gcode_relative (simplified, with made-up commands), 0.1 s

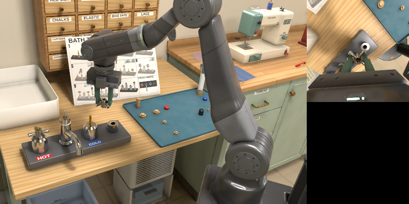R 576 -134 163, 0 -1 -100, -99 -14 0, 34. Camera 158 769 760, 22 -83 -51, -95 -30 9

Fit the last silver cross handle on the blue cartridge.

G91 G1 X7.4 Y15.2 Z-0.3 A0.0 B0.0 C-1.4 S0.0
